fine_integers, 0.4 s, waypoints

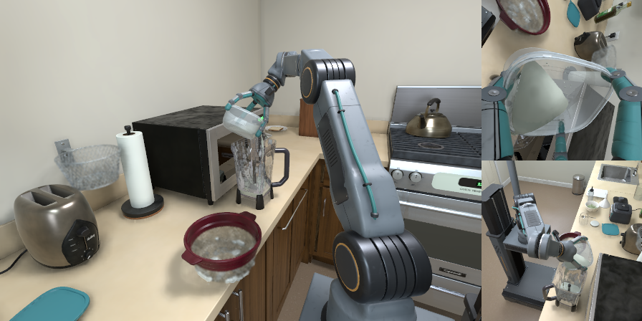R 498 -326 341, 44 57 -69, 87 -9 48, 133, tips 0 -76 147, 64 37 146, -64 34 147. Camera 102 412 511, 45 -82 -35, -88 -47 -4
49843,-32563,34148,-19196,-20712,-11952,13256,0,-7629,14740,6430,3740,14608,-6383,3366,14658

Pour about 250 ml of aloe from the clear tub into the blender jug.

50045,-31991,33295,-20179,-22475,-9147,11794,0,-5745,15110,3408,1993,14852,-3420,1945,14826
